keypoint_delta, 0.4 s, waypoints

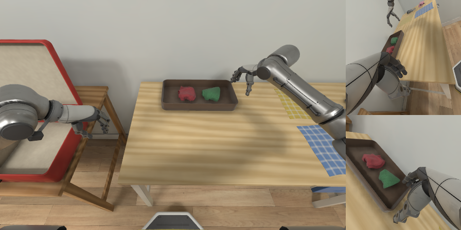R 338 476 583, 0 100 0, -33 0 95, 92, tips 10 -3 134, 25 106 136, 7 105 136, -11 106 132. L -286 465 301, 0 100 0, -83 0 -56, 36, tips 14 -24 135, 25 -77 136, 6 -77 135, -12 -77 131. Base. Head 0 50. Camera 1468, 0 77 64, 100 0 0

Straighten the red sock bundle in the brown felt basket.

R354522561484499484515500515t499493499i500506500m500507500r500507500 L499500500500501501500501501t500501499m500500500
